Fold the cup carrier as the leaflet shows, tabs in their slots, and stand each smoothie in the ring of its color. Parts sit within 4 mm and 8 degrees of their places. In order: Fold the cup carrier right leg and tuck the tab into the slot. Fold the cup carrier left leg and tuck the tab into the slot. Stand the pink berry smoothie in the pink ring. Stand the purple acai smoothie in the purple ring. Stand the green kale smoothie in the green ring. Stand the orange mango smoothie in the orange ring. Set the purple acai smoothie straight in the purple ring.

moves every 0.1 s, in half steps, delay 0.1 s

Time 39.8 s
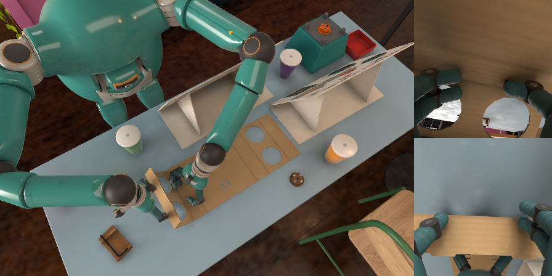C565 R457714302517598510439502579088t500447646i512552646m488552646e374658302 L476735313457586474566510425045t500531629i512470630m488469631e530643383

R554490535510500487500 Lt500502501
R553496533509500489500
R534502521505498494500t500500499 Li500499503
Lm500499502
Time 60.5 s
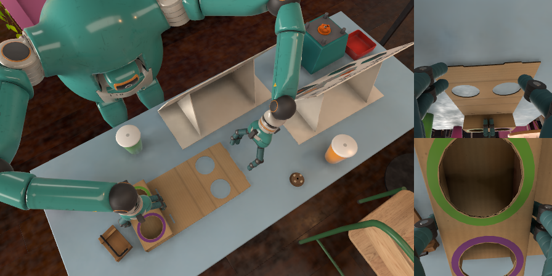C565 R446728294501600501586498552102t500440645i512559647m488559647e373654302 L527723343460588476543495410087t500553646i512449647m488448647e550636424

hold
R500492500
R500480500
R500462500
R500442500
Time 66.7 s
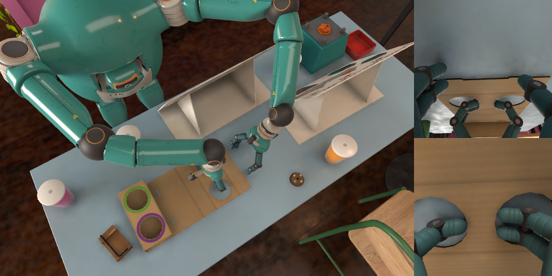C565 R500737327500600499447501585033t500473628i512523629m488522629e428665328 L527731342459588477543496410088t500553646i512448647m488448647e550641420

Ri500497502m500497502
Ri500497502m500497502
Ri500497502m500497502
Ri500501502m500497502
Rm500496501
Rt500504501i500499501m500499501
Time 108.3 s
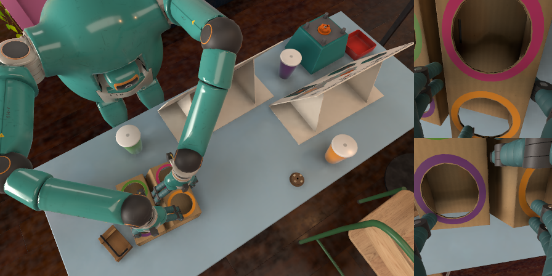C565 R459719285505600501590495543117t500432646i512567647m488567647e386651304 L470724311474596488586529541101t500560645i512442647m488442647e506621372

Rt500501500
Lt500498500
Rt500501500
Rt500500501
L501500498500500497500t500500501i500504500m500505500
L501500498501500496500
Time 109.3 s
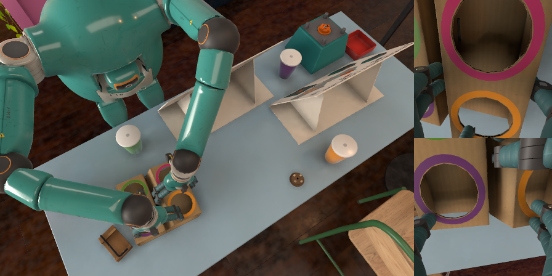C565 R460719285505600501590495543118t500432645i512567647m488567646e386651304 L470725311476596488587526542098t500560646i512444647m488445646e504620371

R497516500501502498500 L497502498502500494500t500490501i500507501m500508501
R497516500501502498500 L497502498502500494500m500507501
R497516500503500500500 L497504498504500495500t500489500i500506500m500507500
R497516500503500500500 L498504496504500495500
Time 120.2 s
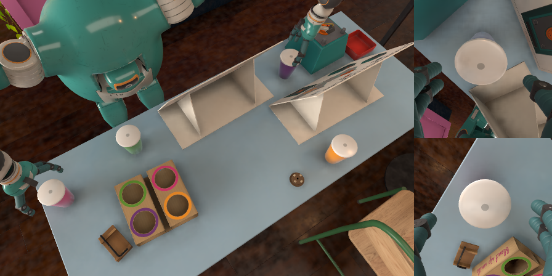C565 R377700308500600500531500595118t500432645i512567647m488567646e309630334 L577700435482598502490500400100t500560645i512442647m488442647e535642489

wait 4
L500498500
hold
hold
hold
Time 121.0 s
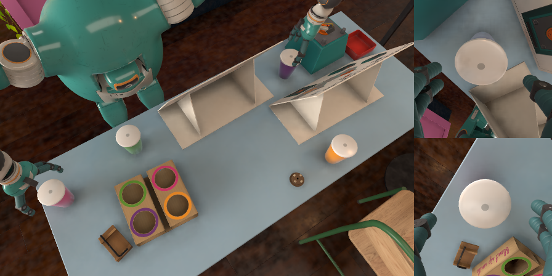C565 R377700308500600500532500595118t500432645i512567647m488567646e309630334 L577700435482598502490500400100t500560645i512442647m488442647e535642489

R500520500t500507500i500493499m500491500
R499540502i500489499m500489500
R499554502m500495500
R500556500i500495500m500495500
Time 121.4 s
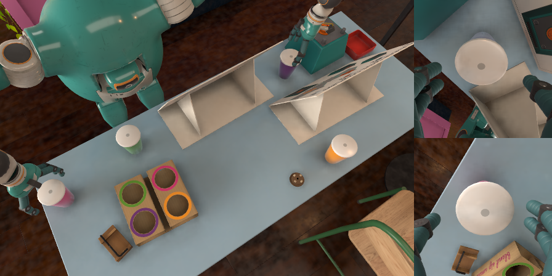C565 R377706308500600500531500595104t500438646i512559647m488559646e309631334 L577700435482598502490500400100t500560645i512442647m488442647e535642489

R500548500m500498500
R500536500t500501500
R500518500t500503500
Rt500502500i500498500m500497500
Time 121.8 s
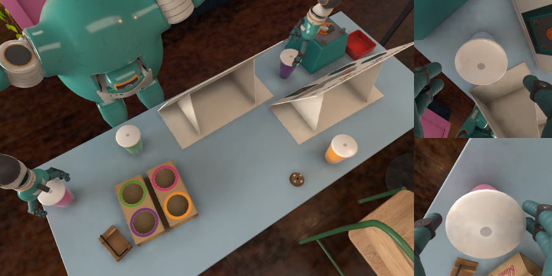C565 R377716308500600500531500595099t500440646i512556647m488557646e310633331 L577700435482598502490500400100t500560645i512442647m488442647e535642489

Rt500506501i500495501m500494501
Rt500502500i500499500m500498500
Rt500503500i500496500m500496500
Rt500503500i500496500m500496500
Rt500503500m500495500
Rt500504500i500496500m500495500
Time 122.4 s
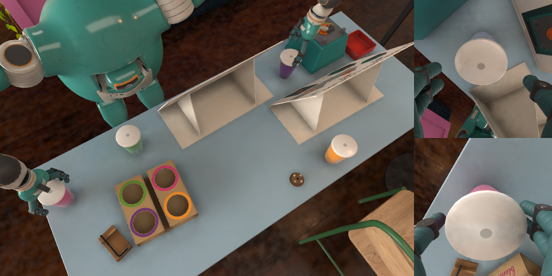C565 R377715308500600500531500595089t500445646i512551647m488551647e310633331 L577700435482598502490500400100t500560645i512442647m488442647e535642489

Rt500504500i500496500m500495500
Ri500496500m500495500
Rt500503500i500496500m500495498
Rt500504500i500495498m500495496
Ri500496497m500494494
Rt500504500i500495494m500500501
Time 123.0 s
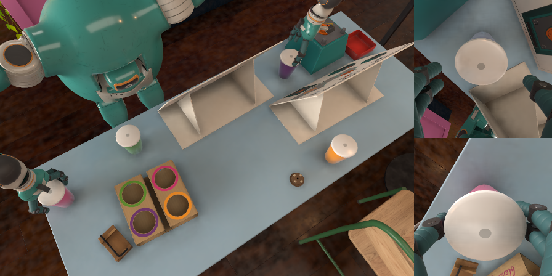C565 R377715308500600500531500595073t500452646i512543645m488542643e310633331 L577700435482598502490500400100t500560645i512442647m488442647e535642489

Rt500504499i500496493
Rt500504497i500496493
Rt500499500i500499501m500498500
Rt500507500i500494502m500492498
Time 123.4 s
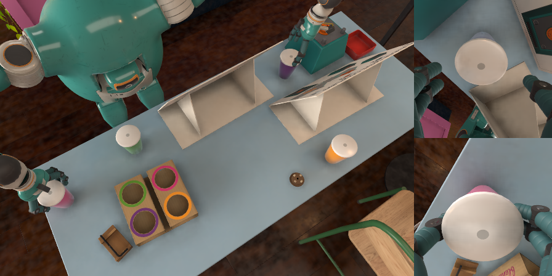C565 R377716308500600500531500595070t500455644i512540639m488543646e310633331 L577700435482598502490500400100t500560645i512442647m488442647e535642489

R500500500t500515500i500488502m500486497
Rt500523497i500484498m500483496
R500498500t500520497i500484497
R500488500t500520497i500483495m500483495
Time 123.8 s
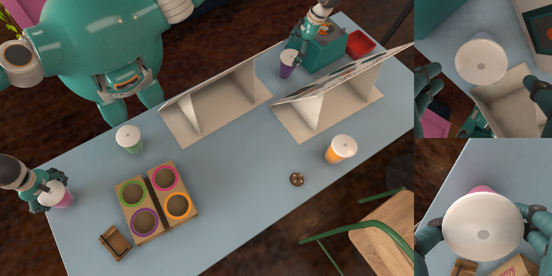C565 R377716308500600500531500595064t500458645i512539642m488540644e310633331 L577700435482598502490500400100t500560645i512442647m488442647e535642489

R501472498
R506452502
R515436504
R532432507
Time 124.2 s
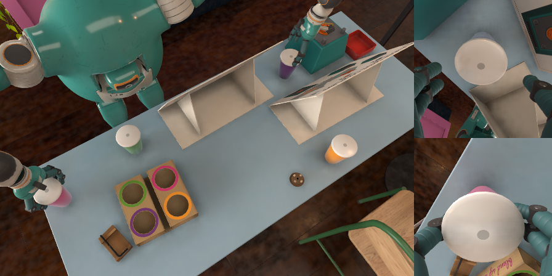C565 R378708308500600500531500595064t500458645i512539641m488539643e310632332 L577700435482598502490500400100t500560645i512442647m488442647e535642489

R553436511
R573454514502500501500e553500448
R589470516e575498437
R598484518e587504434
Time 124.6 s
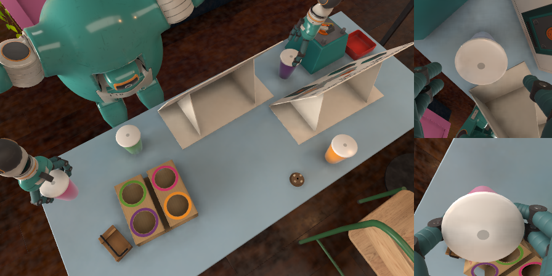C565 R391697310500600500532500595064t500458645i512539641m488539643e316632326 L577700435482598502490500400100t500560645i512442647m488442647e535642489

R601494520e595510437
R602498522
R601500520500500500500
R601496520
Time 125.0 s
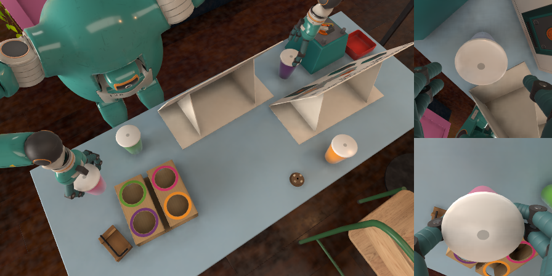C565 R413696314500600500532500595064t500458645i512539641m488539643e336633312 L577700435482598502490500400100t500560645i512442647m488442647e535642489

R601496520
R602498519e604502480
R598498518e604500490
R592500519e596502497
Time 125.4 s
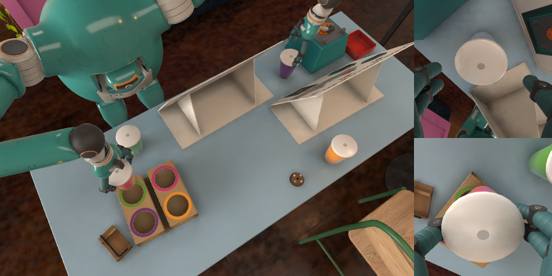C565 R438696318499600500532500595064t500458645i512539641m488539643e365635304 L577700435482598502490500400100t500560645i512442647m488442647e535642489

R586502516e587504502
R579506516e579506506
R570506514e574506509
R555504510e554504509
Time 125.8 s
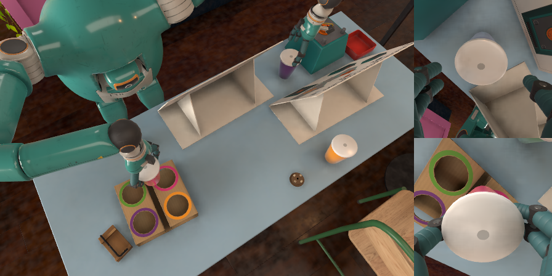C565 R456697321500600500532500595064t500458645i512539641m488539643e383636305 L577700435482598502490500400100t500560645i512442647m488442647e535642489

R541502509
R522500504
R506498502
R500498500
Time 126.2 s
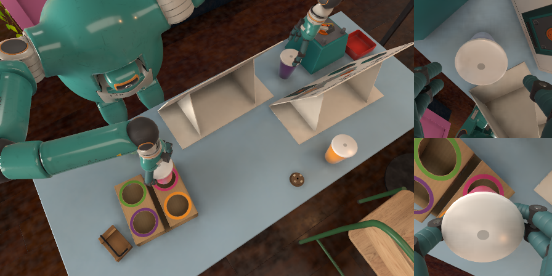C565 R461698322500600500532500595064t500458645i512539641m488539643e389637306 L577700435482598502490500400100t500560645i512442647m488442647e535642489

hold
R498500499i500483495m500484497 L499504502
R494512498 L496520505
R492526497 L494538505498502499500
R494538498 L495552504
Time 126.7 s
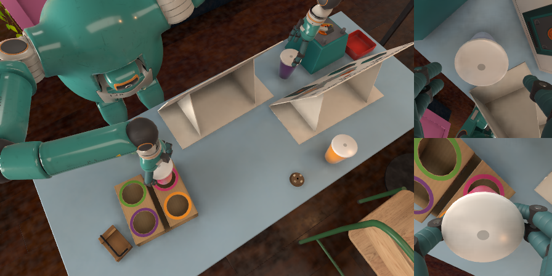C565 R461699322500600500532500595064t500458645i512539640m488539643e388637306 L577702436482598501490500400100t500560645i512442647m488442647e535642489

R498546499 L497556500e500504500
R500548500 L498548499e502502497
R500542500 L500534500e504496495
R500530500 L500516500
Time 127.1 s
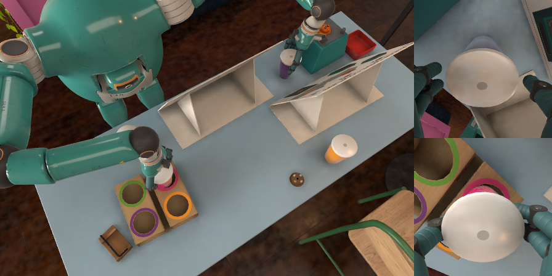C565 R460709321500600500532500595064t500458645i512539640m488539643e388643305 L576713436483598501490499401100t500560645i512442647m488442647e535643489

R499522502
R500514500
R500508500
R500504500
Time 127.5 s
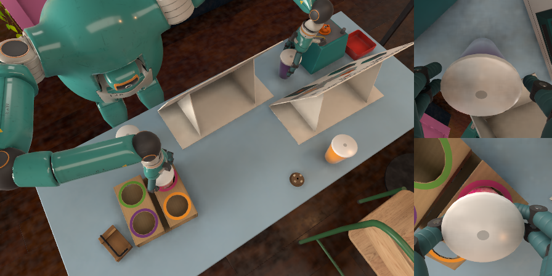C565 R460714321500600500532500595064t500458645i512539640m488539643e388646305 L576715436483599501490499401100t500560645i512442647m488442647e535642489

hold
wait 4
R500496500
hold
hold
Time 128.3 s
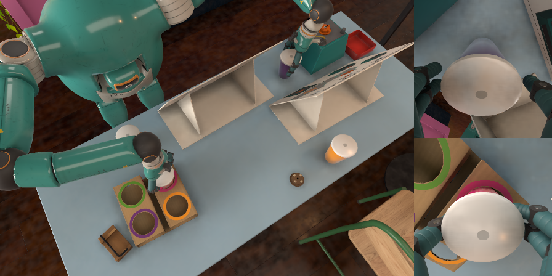C565 R460715321500600500532500595064t500458645i512539640m488539643e388646305 L576715436483599501490499401100t500560645i512442647m488442647e535642489

hold
R499500502t500510499i500491498m500492499 Lt500494500i500504500m500505500
Rt500501500i500499500m500499500
Rt500498500i500501502m500501502 Li500504500
Rt500497501i500502505m500502504 Li500505500m500505500
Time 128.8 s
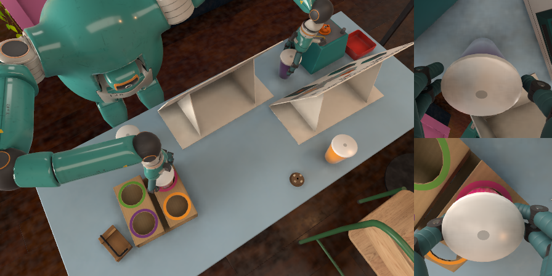C565 R460715322500600500532500595066t500457645i512540640m488541644e388646305 L576715436483599501490499401092t500555645i512445647m488446647e535642489

Rt500497501i500503506m500503503 Li500505500m500505500
Rt500492501i500508505m500508502 Lt500499500i500505500m500505500
Rt500487500i500513502m500512500 L500502500t500497500i500505500m500505500
Rt500489500m500511500 Lt500496500i500505500m500505500
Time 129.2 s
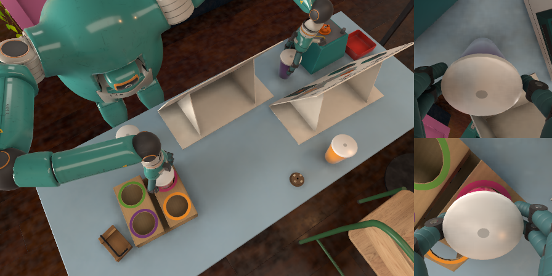C565 R460714322500600500532500595082t500449646i512549647m488548647e388646305 L576715436483599501490499401085t500553645i512450647m488451647e535642489

Rt500494500 Lt500496500i500505500m500505500
Lt500496500i500505499m500505498
Lt500497500i500505497m500505496
Ri500501500m500501500 Lt500497500i500505495m500506493
Rt500500499 Lt500496500i500505493m500505493
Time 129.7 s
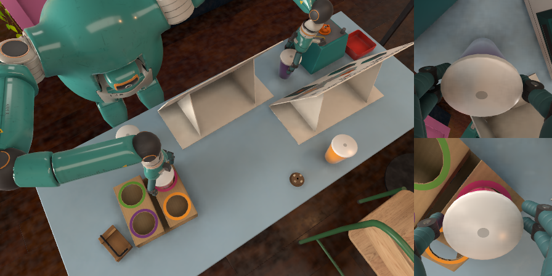C565 R460715322500600500532500595095t500443646i512555647m488555647e388646305 L576715436483599501490499401074t500549645i512457646m488458645e535642489

Lt500496499i500499501m500505493
Lt500496500i500502501m500502501
L500498500t500488500i500509501m500507502
Lt500480498i500516497m500514501
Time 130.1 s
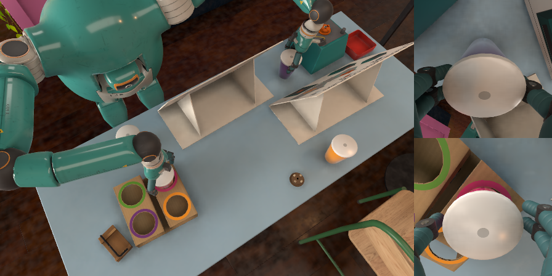C565 R460715322500600500532500595095t500443645i512556647m488555647e388646305 L576715436483599501490499401070t500546645i512458643m488460639e535642489

Lt500479497i500517497m500517498
R500490500 L500492500t500480497i500518494m500518495
R498474499 L500480500
R497456500 L501460498
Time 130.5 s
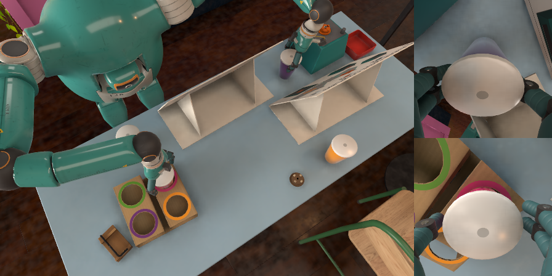C565 R460714322500600500532500595095t500443645i512556647m488555647e388646305 L576715436483599501490499401064t500542645i512460643m488461641e535642489

R495444504e499462504 L502438497
R486440515500500503500 L505418491500498500500
R471446531501500506500 L506406482500496500500e509494489
R456460547504500508500 L508402471502492501500e516490477
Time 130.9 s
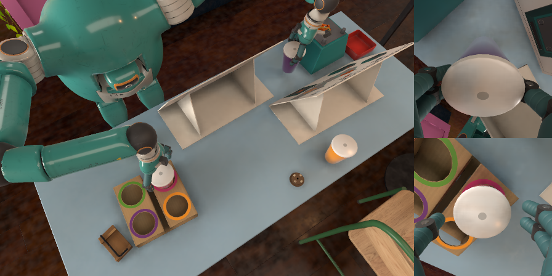C565 R459703323499600500532500595095t500443645i512556647m488555647e387639305 L577702435483599501490499400064t500542645i512460642m488461640e535641489

R445476558503500510500 L509404459502490501500e523482464
R437492565504500511500 L508410448502488501500
R437496568504500511500 L502418438500486500500
R434504568503500512500 L493432428500484500500
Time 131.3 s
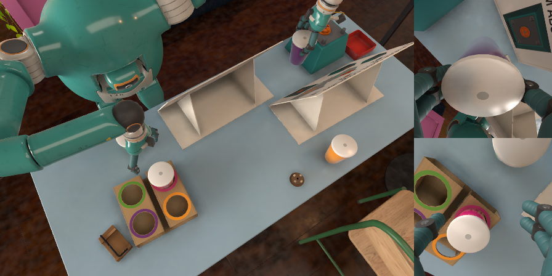C565 R447697335494600502532500595095t500443645i512556647m488555647e383634305 L578682427482598500497499400064t500542645i512460642m488461640e539637482

R437508565504500511500e496494502 L486444418501482498500
R446512557504500511500e496494499 L475454412501482498500
R456518547504500508500 L464462409498482499500
R471516531504500505500 L456472413498480499500
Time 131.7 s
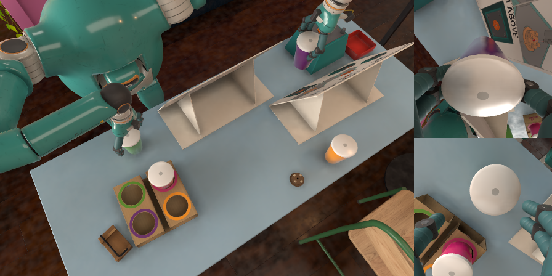C565 R434698349486599504532501595095t500443645i512556647m488555647e381633305 L575669409483599498510500401064t500542645i512460642m488461640e544631471

R487508513 L444484419500480500500
L433492420499480502500
L429498425499478502500
L427502425498478499500
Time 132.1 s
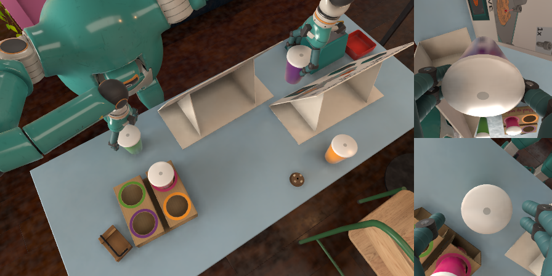C565 R430700354484598506532500595095t500443645i512556647m488555647e382634305 L560665389483598495527500404064t500542645i512460642m488461640e546626460

L428508423498478499500
L431512423499480502500e503478451
L431516419499478502500e500474444
L434514418498478499500
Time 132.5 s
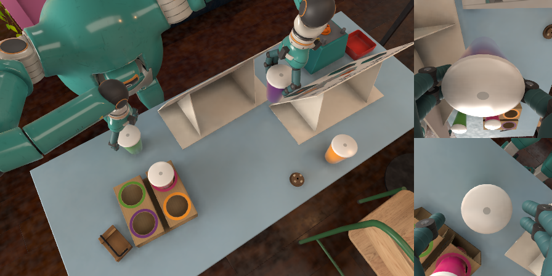C565 R431700354483598506532500595095t500443645i512556647m488555647e382634305 L546668375484599493540500409064t500542645i512460642m488461640e547623453

L433518420500478500500
L434520418499478502500
L436520420497480500500
L436518420497480500500e486480423
